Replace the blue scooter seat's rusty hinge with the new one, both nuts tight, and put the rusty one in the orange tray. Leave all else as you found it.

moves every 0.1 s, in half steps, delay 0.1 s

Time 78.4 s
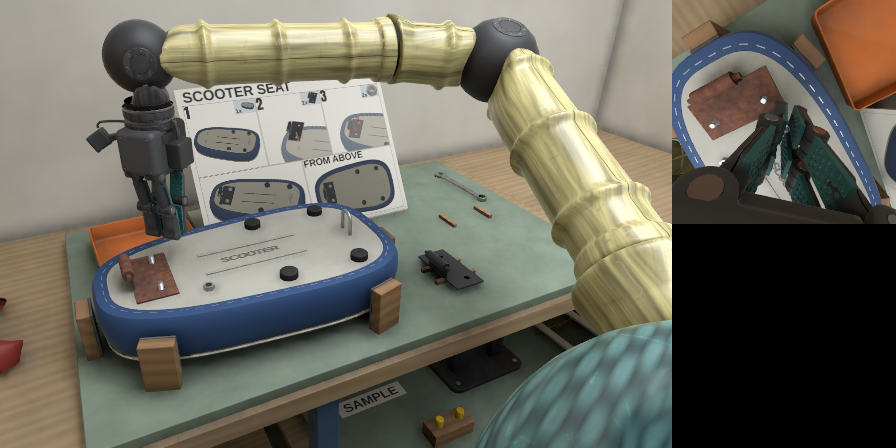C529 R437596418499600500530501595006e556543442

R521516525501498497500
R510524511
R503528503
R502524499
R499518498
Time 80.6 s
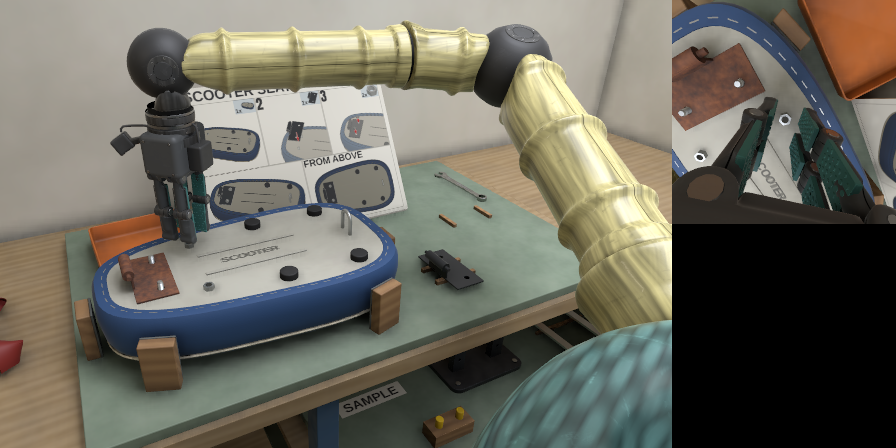C529 R440596421499600501531500595026e559543443

R492444465521526512500
R488458445530542521500
R485470437532550527500e492440471
R485474435532550532500e483442468
R486476439530546534500e478444465
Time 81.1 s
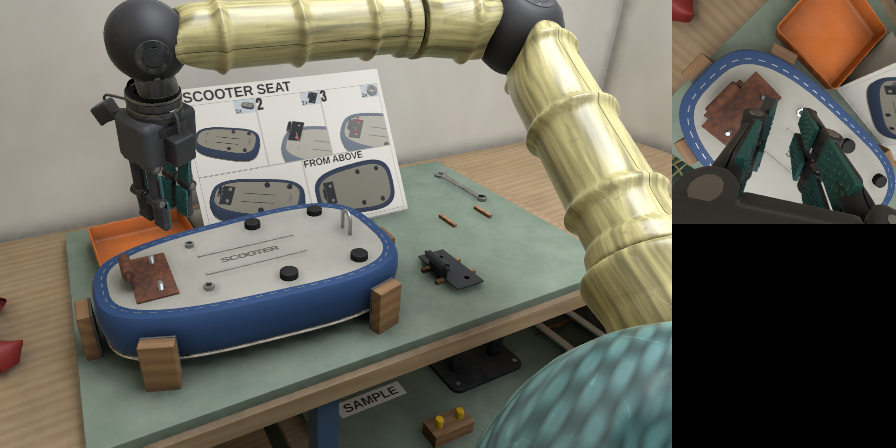C529 R436584408485594530565486575026e557528436

R487476441529544537500e472444461
R488478445525538536500e470450461
R489480453519532532500e472458465
R492484465513524527500e476468472
R493490473509516520500
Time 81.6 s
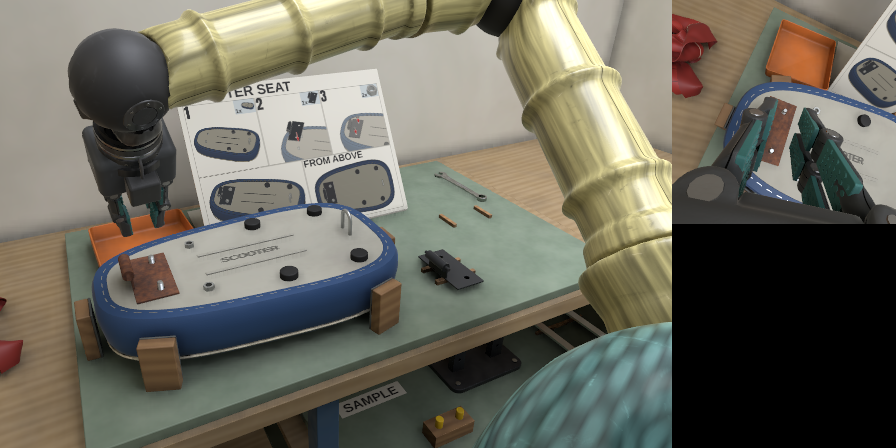C529 R433579394473578556589497546026e550516426

R497494486506508511500
R499498496
R500500500
hold
R498502501500500500510
R484518509
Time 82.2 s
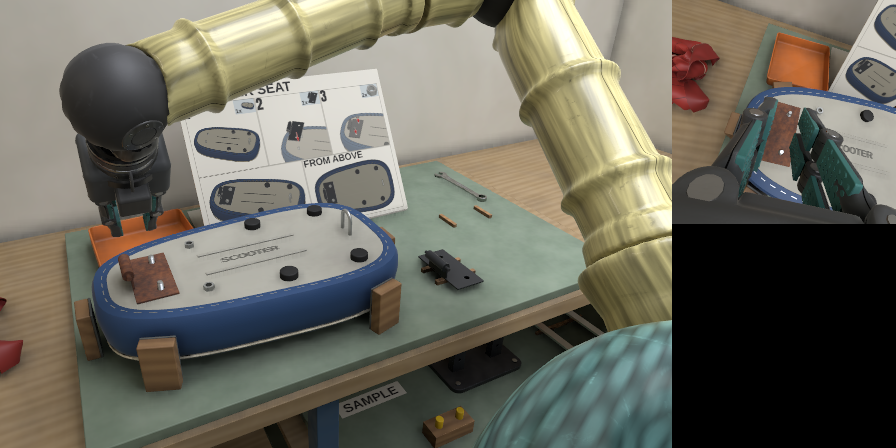C529 R432578392472575559590500543026e548514425

R469536521
R463546527e472528511
R468550525e473530513
R477546520e480524511
R487540513e486520509
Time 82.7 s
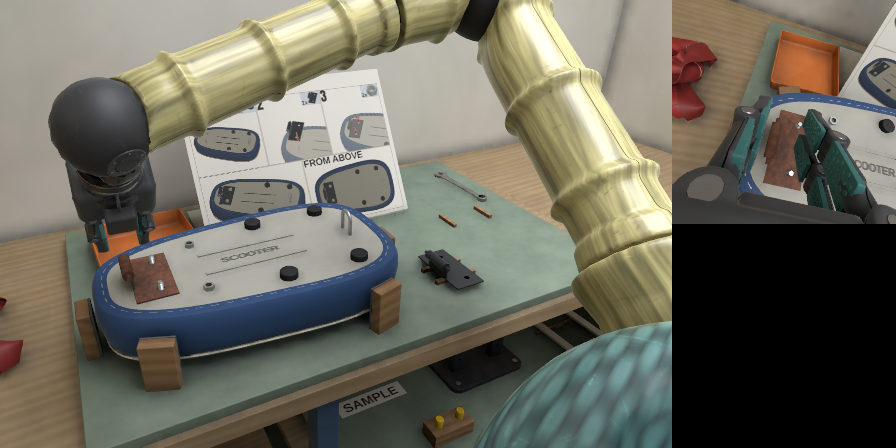C529 R425589399472575559590500543036e541520427

R496534506e490516508
R499532503e492514507
R500528500
R499520498
R499512498
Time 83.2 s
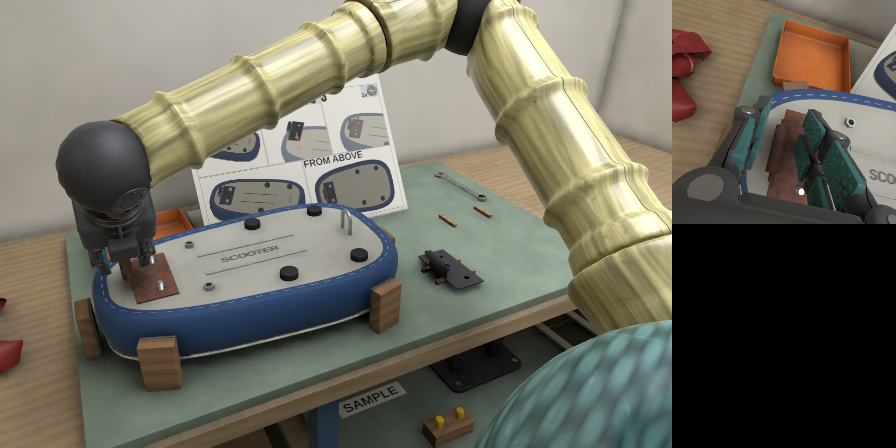C529 R424598400472575559590500543036e539523429

R500508500
hold
hold
hold
R499500498500500500464
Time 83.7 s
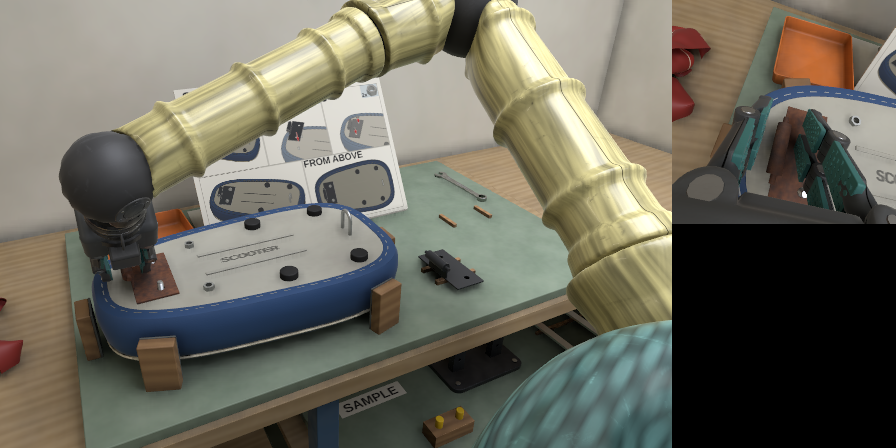C529 R424599400471575559590500543036e539524429

hold
hold
hold
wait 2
R500496500
R500488500
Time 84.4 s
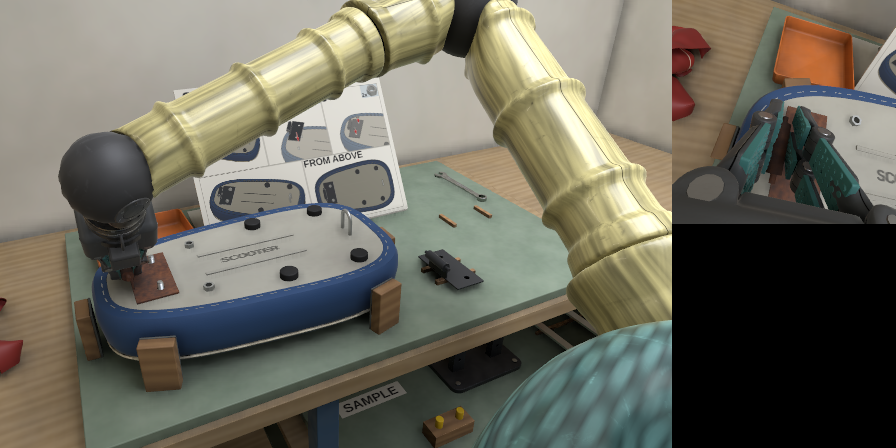C529 R424599400471575559590500543013e539524429

R502478499
R501470497e508494497
R498458501e509490497
R496440508e517482494
R488440534e520486497
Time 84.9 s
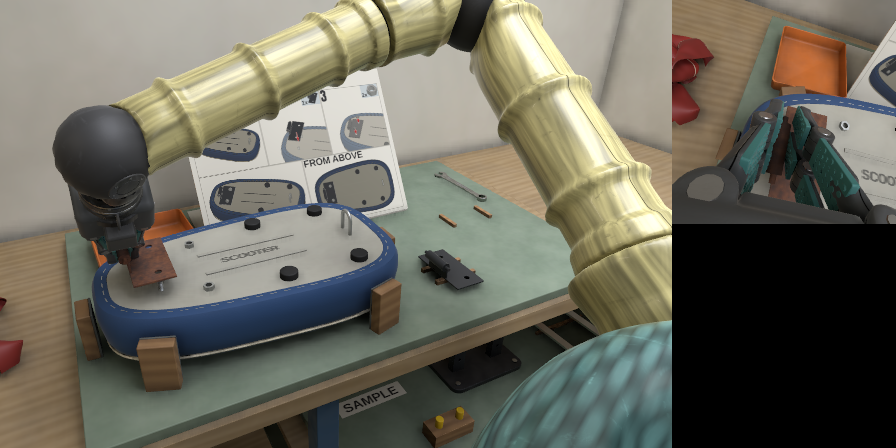C529 R424589401471575559590500543013e542521428

R474460574e520506510
R463480605e516520518
R459494617e511526520
R458498615e502528518
R458504615e497530518
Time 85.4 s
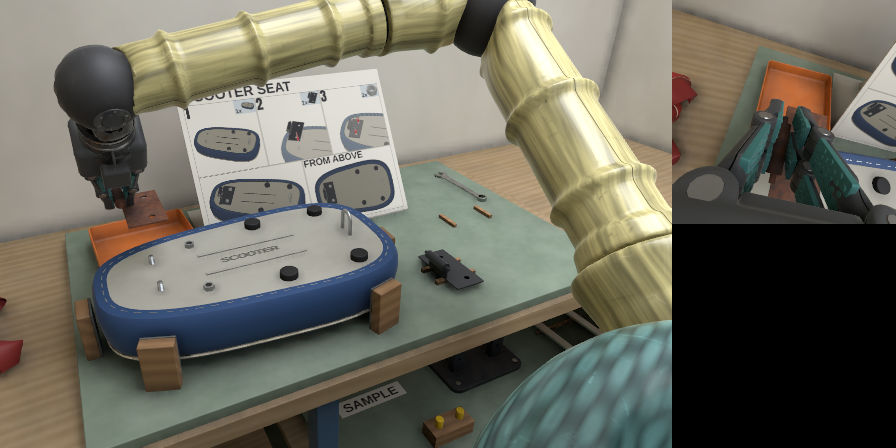C529 R415584428472576559590500543013e545525432

R461520610e493534517
R464546601e487542519
R472566579e485544518
R482578548e486540515
R491572524e487534513
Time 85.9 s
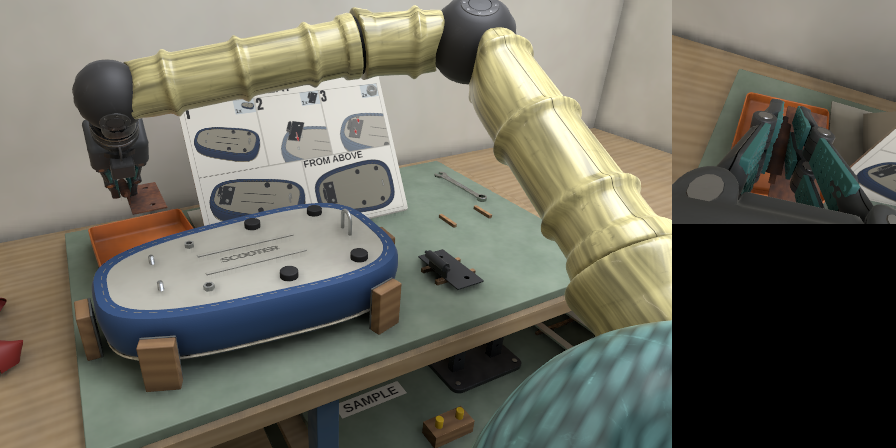C529 R407598452472576559590500543013e542536436

R496558508e491526509
R499540498500500500500e494518506
R501518497e497508503
hold
hold
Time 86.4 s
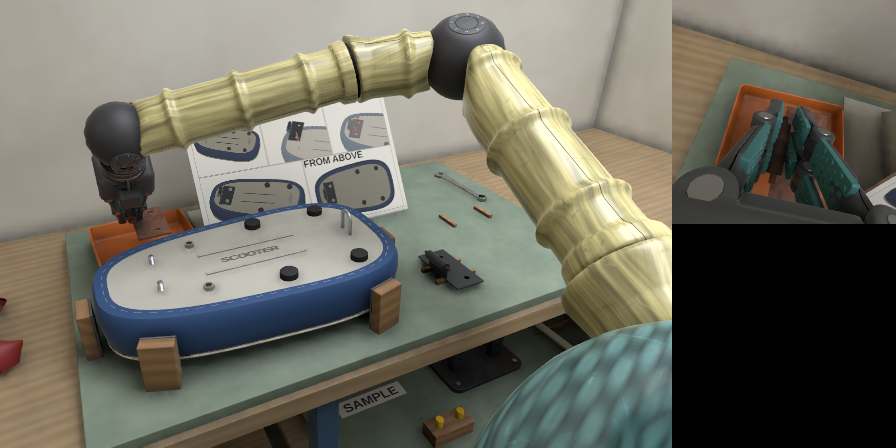C529 R407607453472575559590500543013e541540438

hold
hold
R500518500
R501538502
R501544502
R501534502e494520506
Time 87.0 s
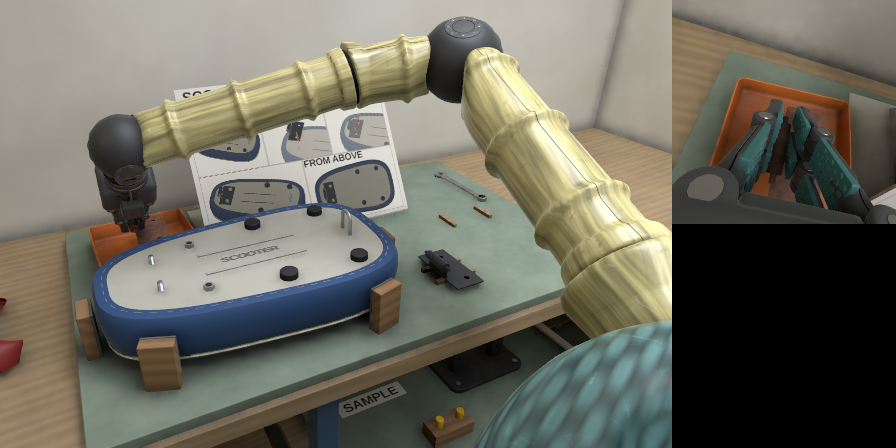C529 R407614454472575559590500543013e540542438

R502530499
R500532500
R499526498
R499518498
R501510497
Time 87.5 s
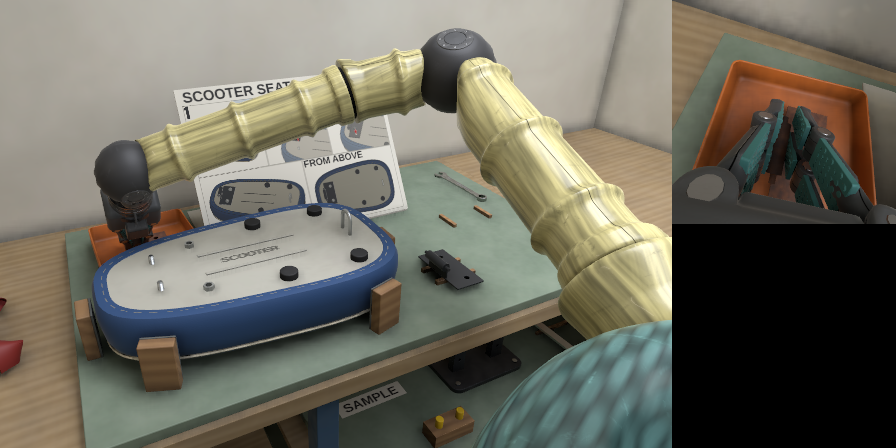C529 R407622454472575560590500543013e538546440

R501506497
hold
hold
R500500500
hold
hold
hold
R500498500
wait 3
R499500498500500500540
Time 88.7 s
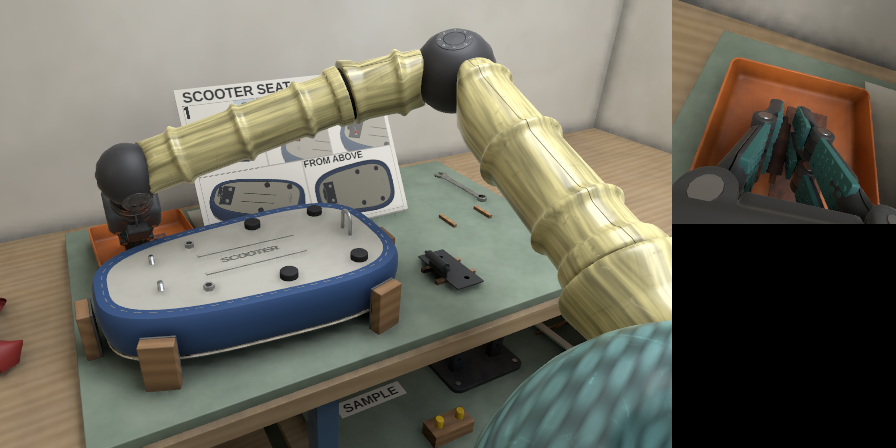C529 R407622454471575559590500543014e538545439

R499500498500500500540
R499500498500500500540
R500500500500500500523
hold
hold
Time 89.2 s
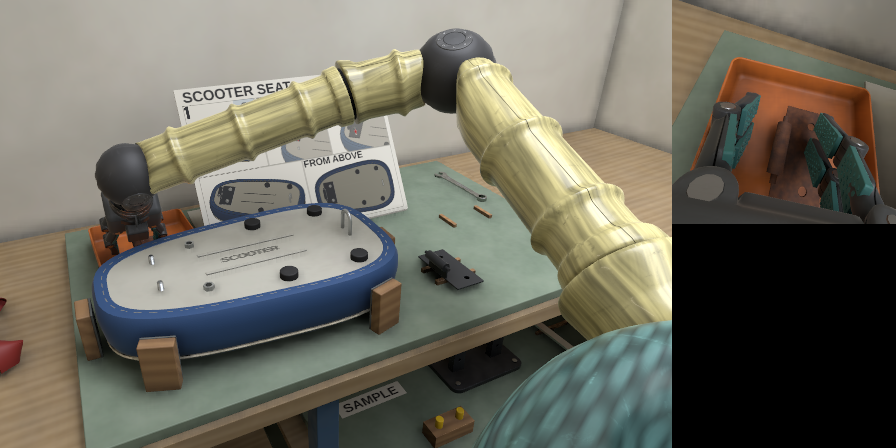C529 R407622454471575559590500543060e538545439

R499498498
R499494498
R499490498
R502480499
R502468499
R499448498e507482496
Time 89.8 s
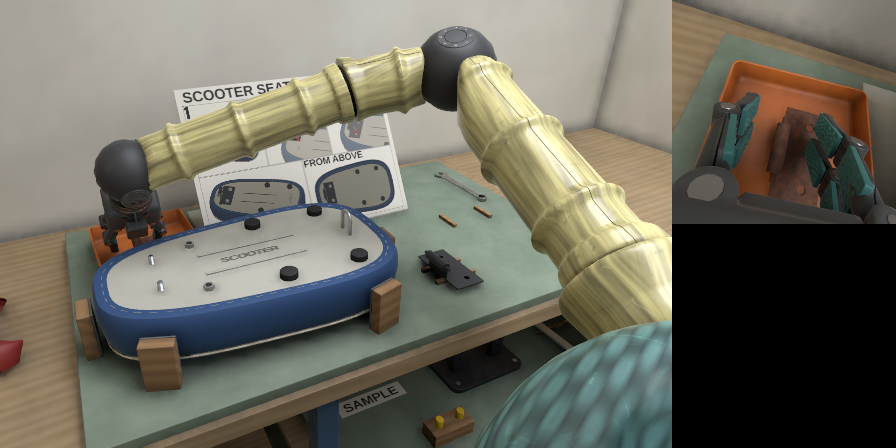C529 R407619454471575559590500543060e539543439

R501432497e513476494
R516414497497500499500e527466493
R536400494e544460494
R562406490497500497500e565462499
R584428487494500496500e582472504
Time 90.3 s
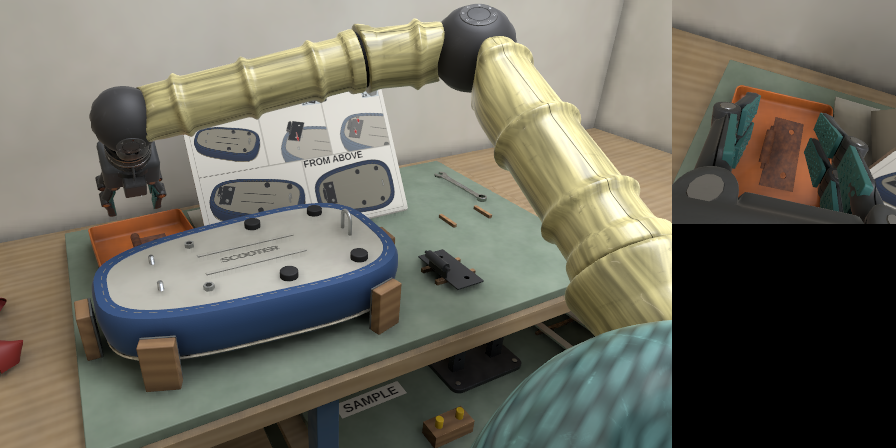C529 R412597453472576559590500543060e549534437

R601452485492500496500e598484509
R612470482492500496500e603496512
R616486480492500494500e605506511
R616496482490500495500e606514509
R618502482489502493500e606522509
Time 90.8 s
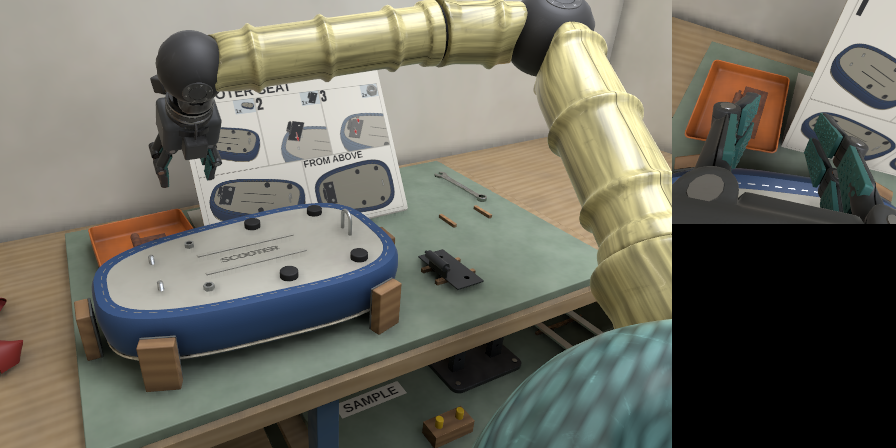C529 R441586447474581553590500544060e578534439

R620502481491502492500e605528505
R618504482492500494500e606532501
R618504482492500494500e607538498
R618502482489500493500e606544494
R618502480489500493500e604552490
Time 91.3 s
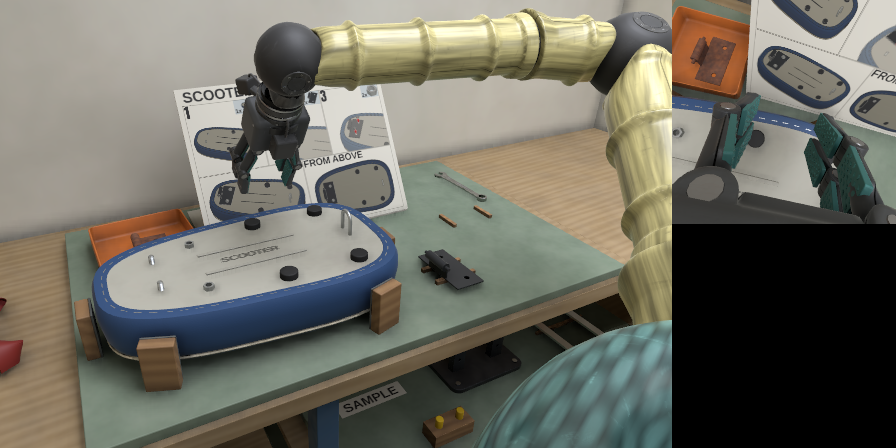C529 R474586442477585547590500544060e608544439

R618504480492500494500e601558487
R618504482492500494500e600564483
R618502482491502492500e593572482
R618502480489502493500e591576476
R616504480489500493500e588582473
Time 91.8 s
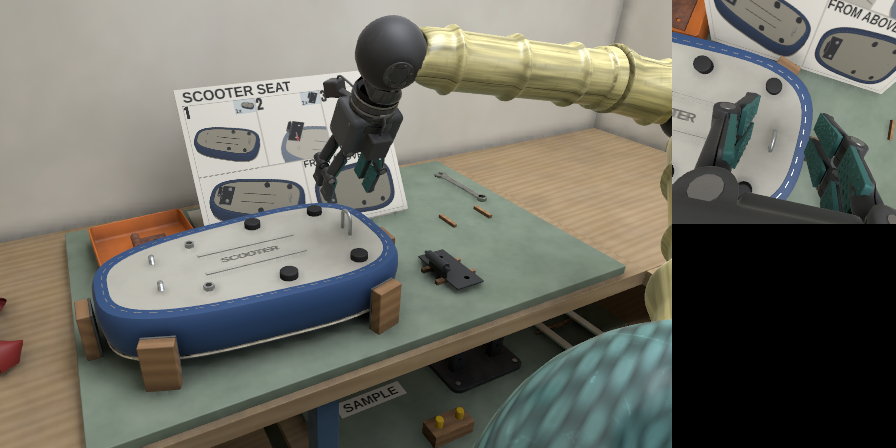C529 R506586436480590540590500544060e636563433

R616508482492500494500e578592470
R613520483492500494500
R602532483492500494500
R583542485494502494500
R564548489496502493500
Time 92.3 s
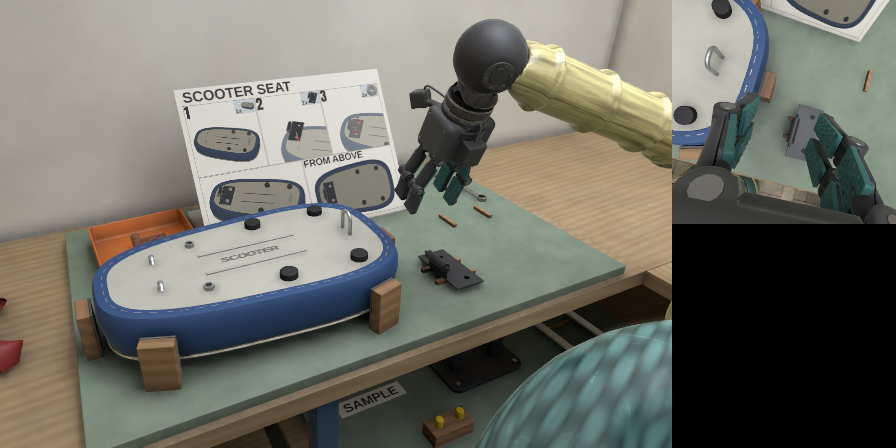C529 R536591430482593533589501545060e656591423

R544546494496500495500
R530538494497500497500
R516520497
hold
hold
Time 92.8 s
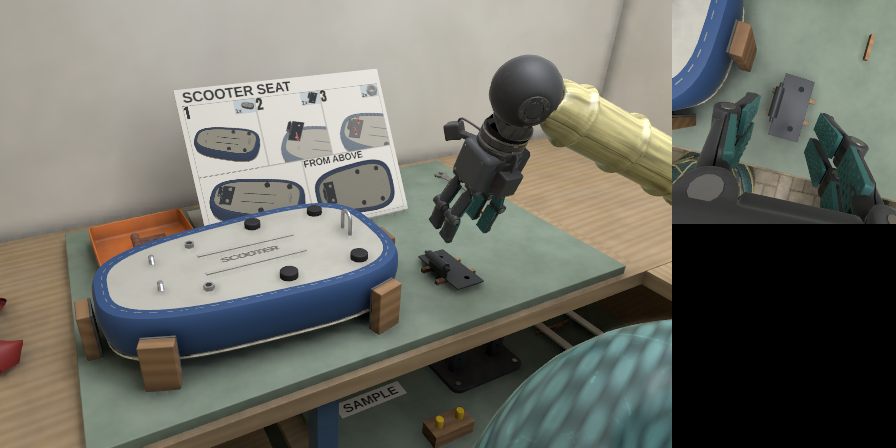C529 R545600429485594531590500544060e661602418

hold
R485518511500502500476
R470534525
R467544532503502501500
R470546531
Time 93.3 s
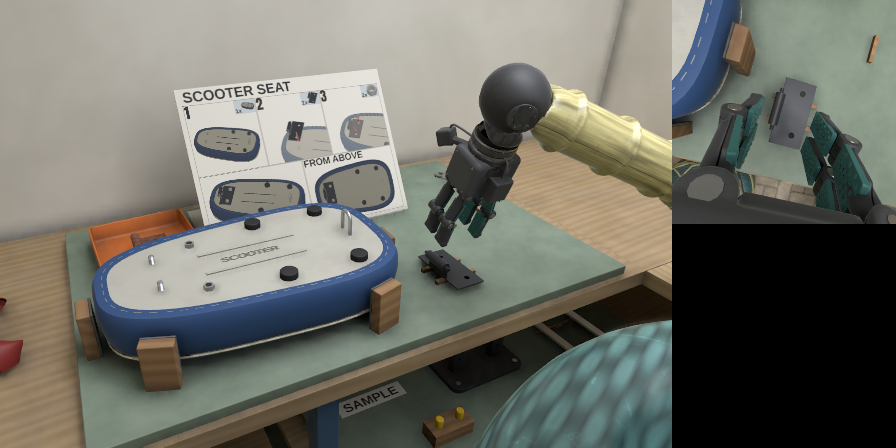C529 R541605433485594531590500543036e660600419

R478544522
R486538515
R494534506
R498530501
R499526498
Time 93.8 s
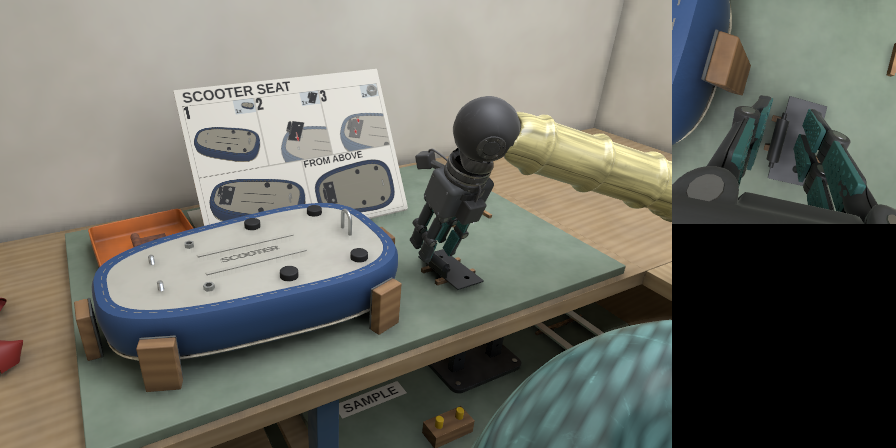C529 R537616438485594532590500543036e660601418

R500520500
R500512500
R499506498
R499502498
hold
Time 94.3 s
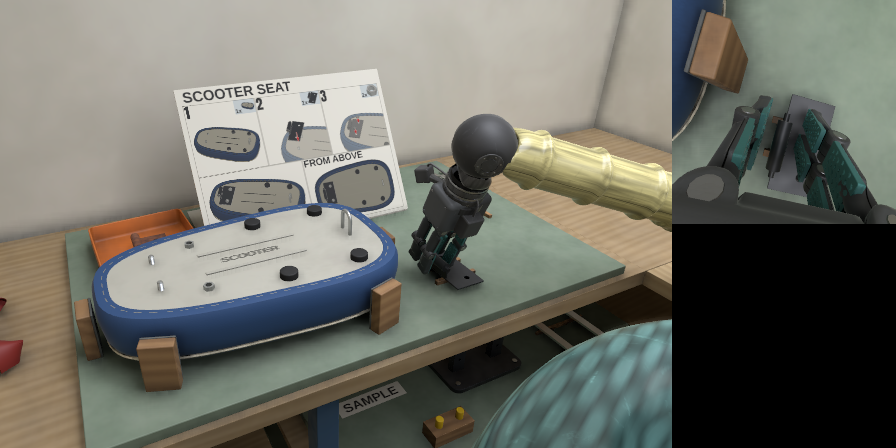C529 R537621437485594532590500543036e661602418

hold
R498500501500500500464
hold
R499500498
hold
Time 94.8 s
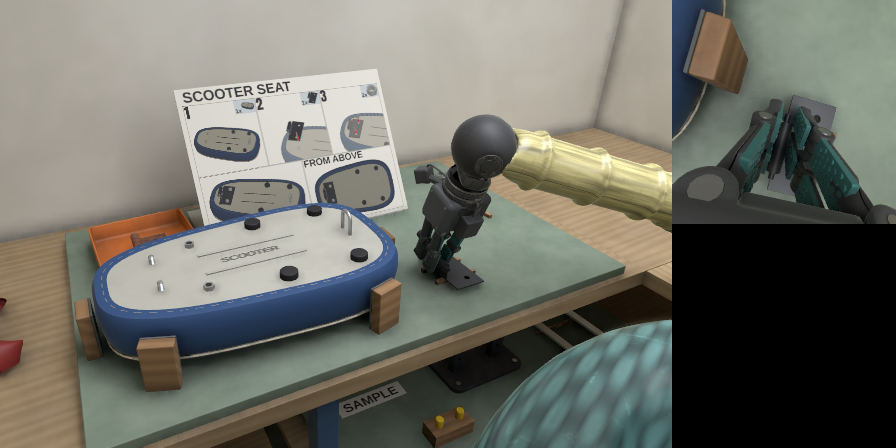C529 R537621438485594532590500543014e661602418

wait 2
R499496498
R499488498
R500480500
R500472500
R499456498
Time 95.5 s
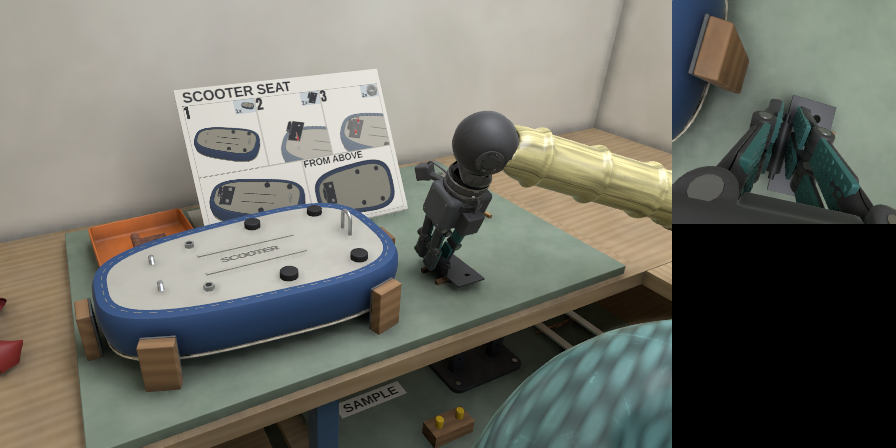C529 R537618438484594532590500543014e661601418

R499438498
R497416497
R492396496
R473392490
R442404479
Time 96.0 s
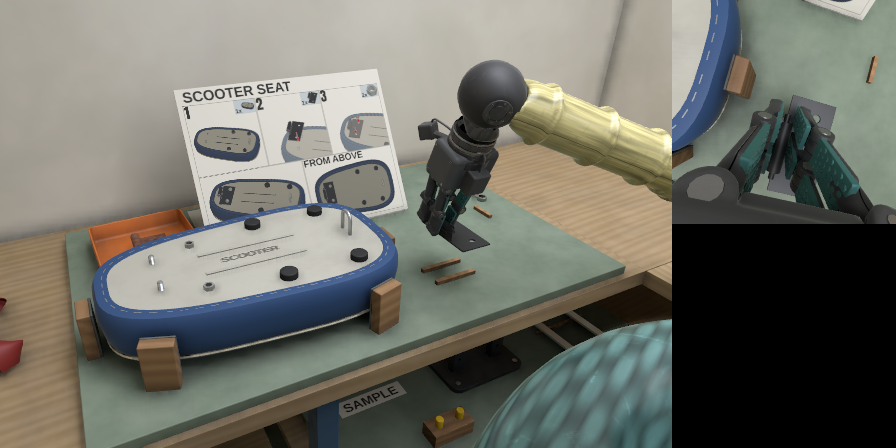C529 R536597437484594532590501543014e654588424

R414430470
R394464461
R385488458
R383498459e399398525
R382500457e391406522
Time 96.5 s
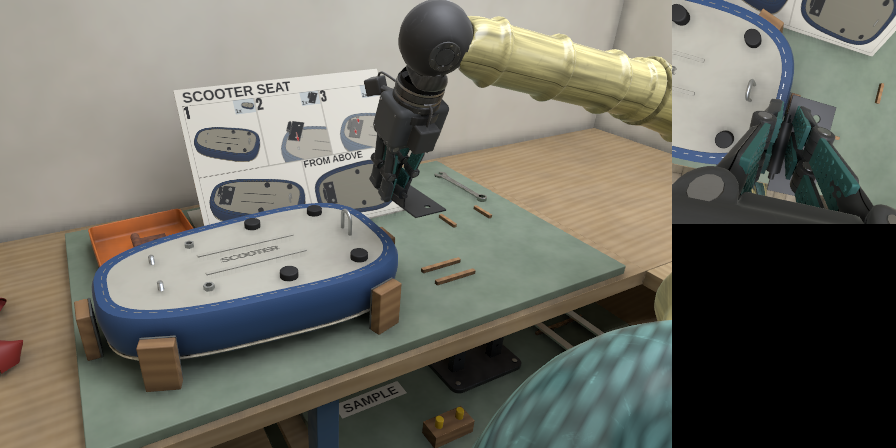C529 R510585429486594532591499542014e630555434

R382500457e387412515
R382500457e383418510
R383502459e379430505
R383500459e377436499
R382500457e375444493
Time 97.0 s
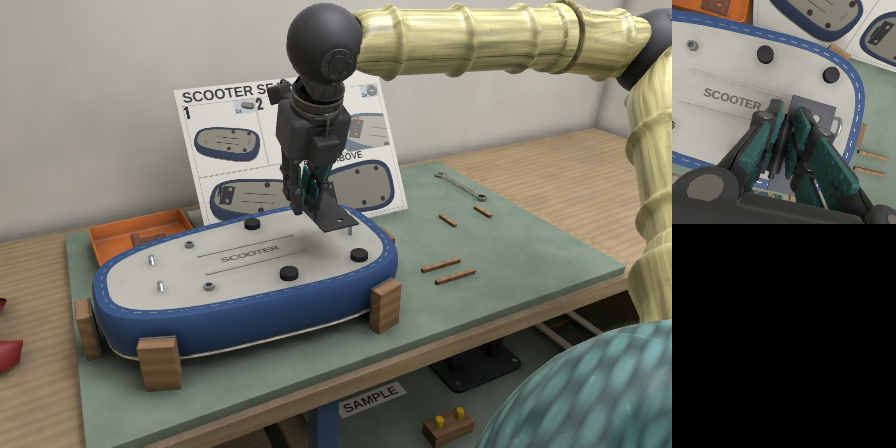C529 R477585418486594532591499542014e597533437

R382500457e375450487
R383500459e376458482
R386500460e379466479
R387500460e382474476
R395500463e392480475
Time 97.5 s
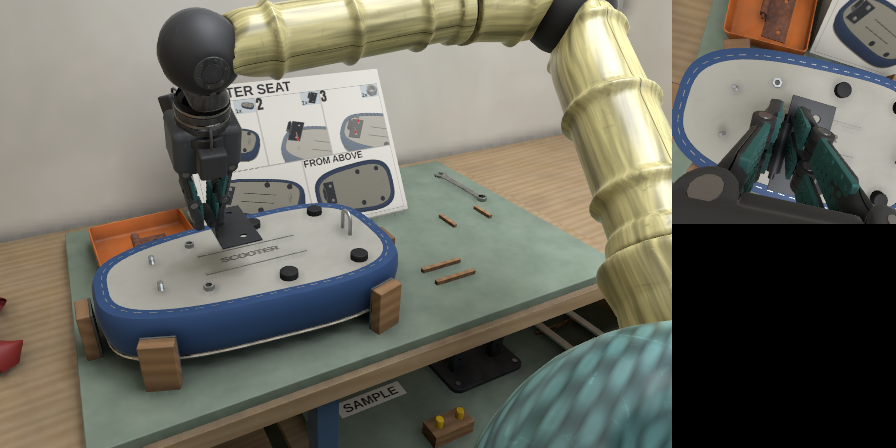C529 R445586408486594532590500543014e563522432

R407502468e407486474
R429508475e425494479
R450516483e447502488
R470524491e467508496
R489532497e484512503
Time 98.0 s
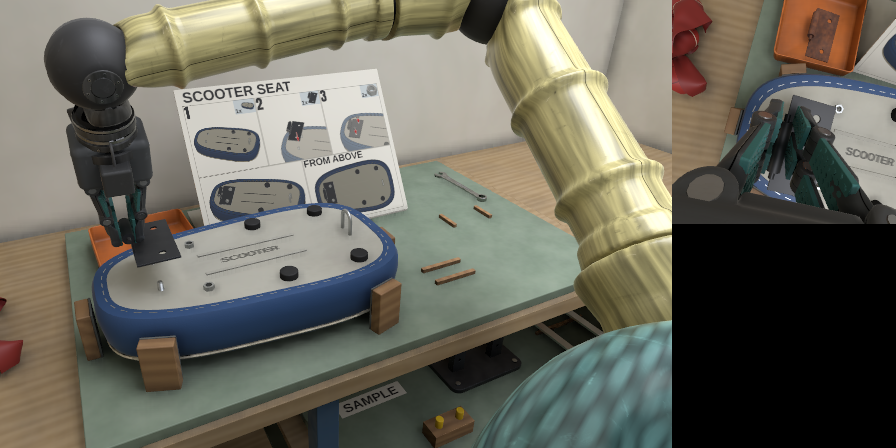C529 R424589401485594532590500543014e544520428

R498528501e496512506
R503520501500500500500
R502514499
R500510500
R500506500
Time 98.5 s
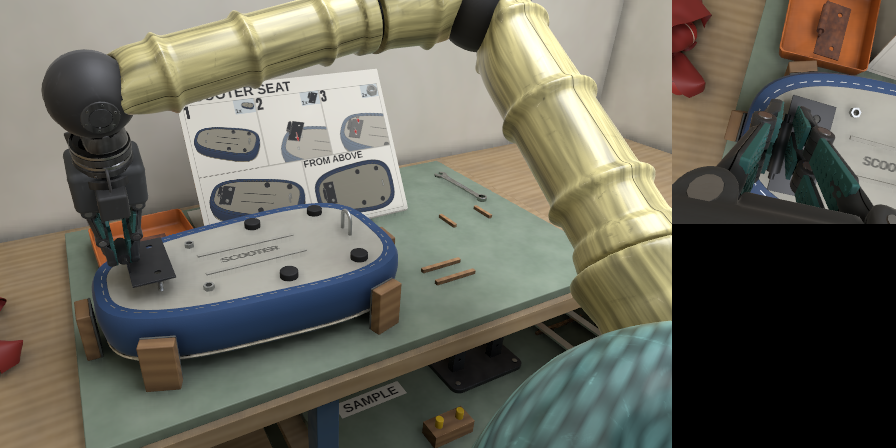C529 R424595401485593532590500543014e543522429

hold
hold
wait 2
R499502498
R499506498
R500508500
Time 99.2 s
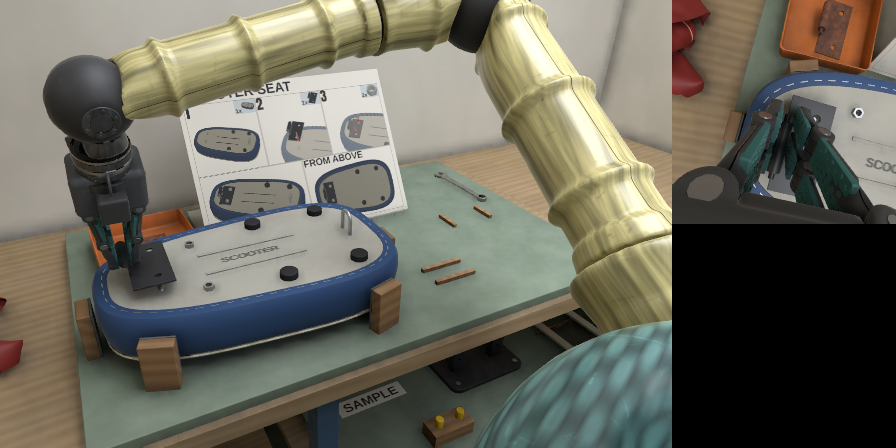C529 R424596401485594532590500543014e542523429

R500508500
R500510500
R500510500
R500512500
R500510500
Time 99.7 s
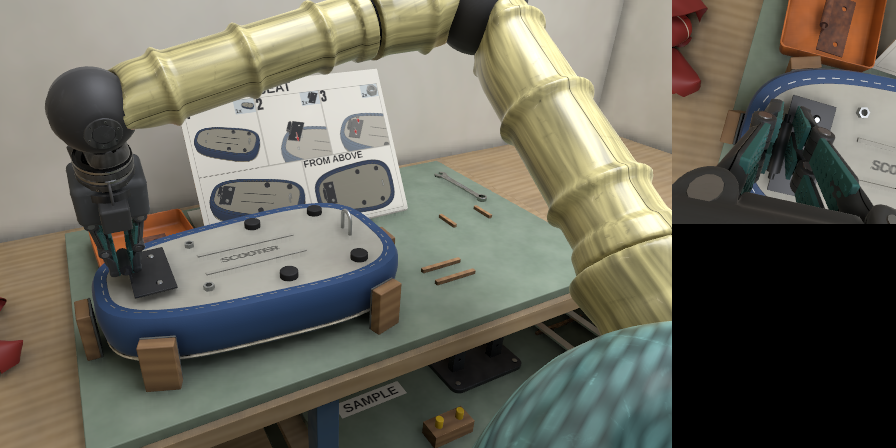C529 R424599401485594532590500543014e542523429

R500508500
R500506500e497508505
hold
R500498500e501494496
hold
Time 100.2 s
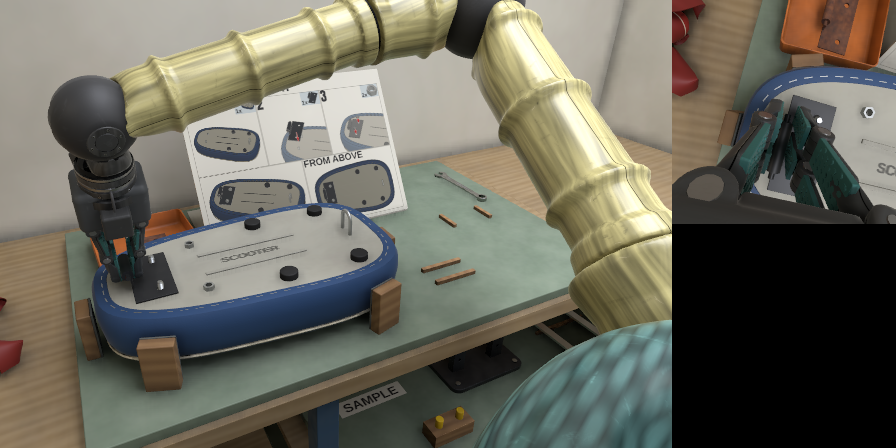C529 R424601401485594532590500543014e542524430

hold
hold
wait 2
R500500500500500500518
hold
hold
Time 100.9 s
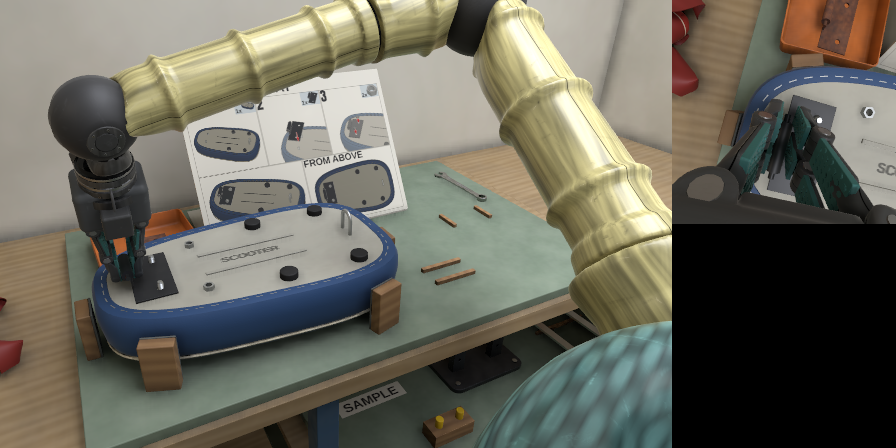C529 R424601401485594532590500543020e542524430

hold
R499496498
R499490498
R499480498
R500472500
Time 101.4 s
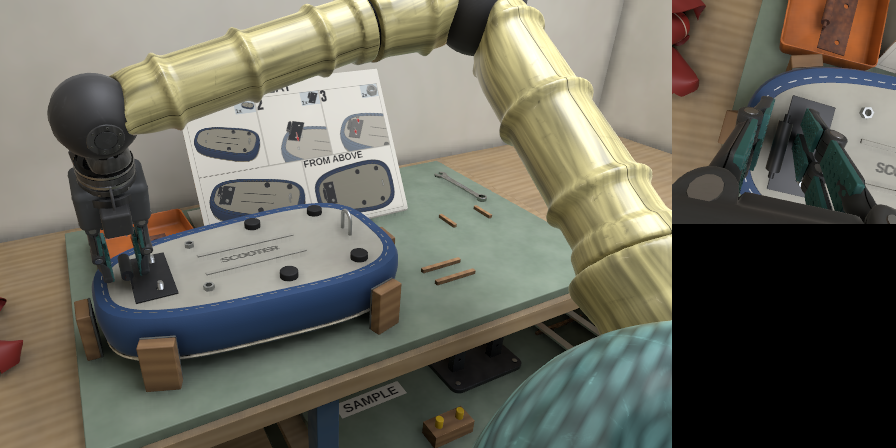C529 R424599401485594532590500543032e542522429

R504462499499496498500
R510448499498490494500e516488497
R528452495496476489500e530498507
R554476490494454481500e545514521
R571496491492440475500e554526530
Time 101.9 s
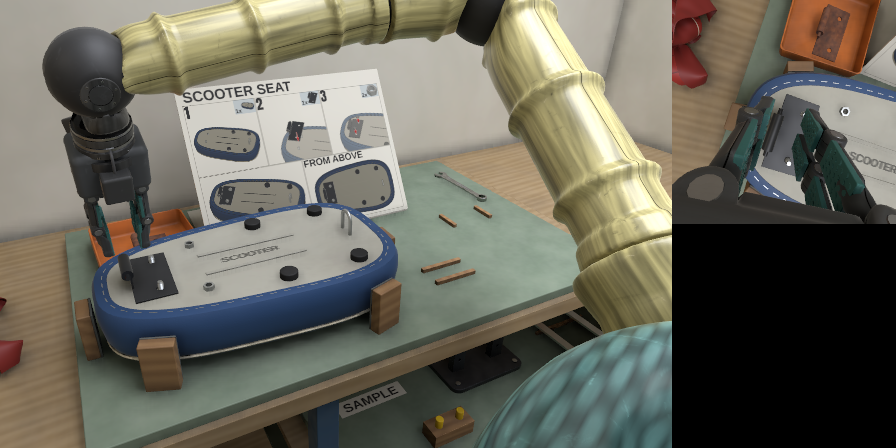C529 R428588400486595528583496555032e549521430

R577502491489434474500e555534532
R576504487485434475500e554536530
R572504489485436480500e552538529
R566504490486440484500e547538527
R558504491487446485500e539534523
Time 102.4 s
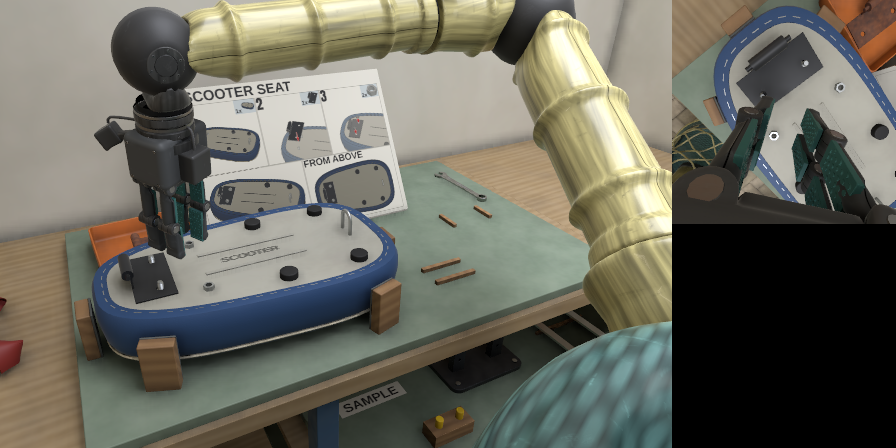C529 R448588397494599510535492593032e565531438

R548504492488456489500
R537502492491466491500
R526502496494478494500
hold
hold
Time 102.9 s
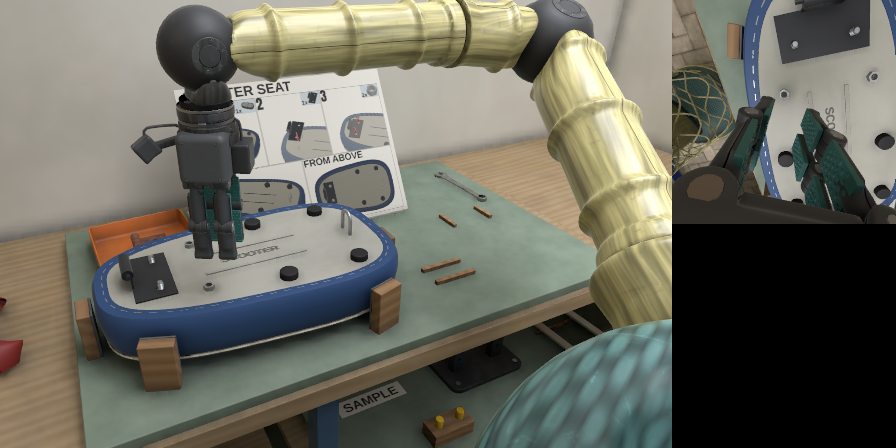C529 R459589395500600500503500600032e571536441

R499500498
hold
hold
R482512496500478500489
R468524494500460500500
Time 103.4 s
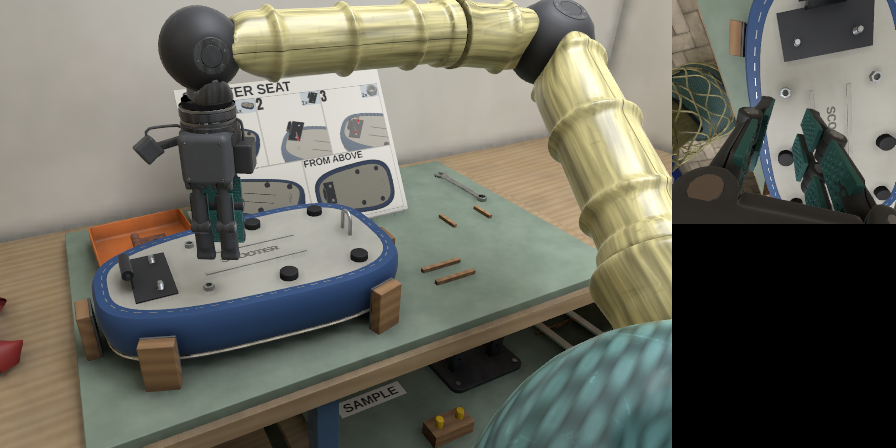C529 R457590395500600500496500600029e569536441

R471536495500466500500e466524507
R484542497500480500500
R495542497
R497536499500498500500
R499526498
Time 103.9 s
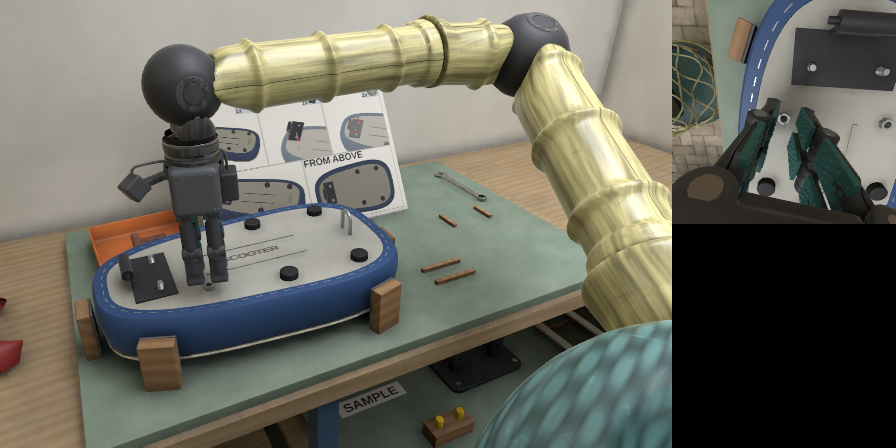C529 R453600394501600500479500598021e564541442

R500518500
R500512500
R500508500
hold
hold
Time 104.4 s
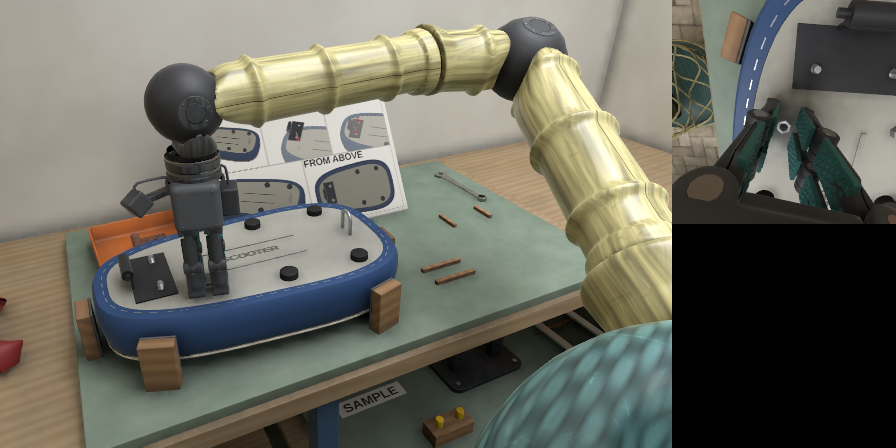C529 R453604394500600500479500598021e564542443

R499500498
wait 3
R500500500500500500490
R500500500500500500490
R500500500500500500479
hold
